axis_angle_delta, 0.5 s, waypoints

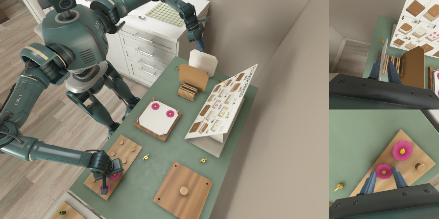R 458 -425 872, -1 0 -100, -67 -74 0, 45. L 560 352 1050, 57 -4 -82, -6 -100 0, 21. Base. Camera 739 -449 1680, -25 46 -85, 89 46 -1

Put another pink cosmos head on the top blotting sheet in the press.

right position: 0.8 2.7 5.2; rotation: 0.00 -0.01 1.00 11.2; gripper: 4.1
base: 0.0 0.0 0.0
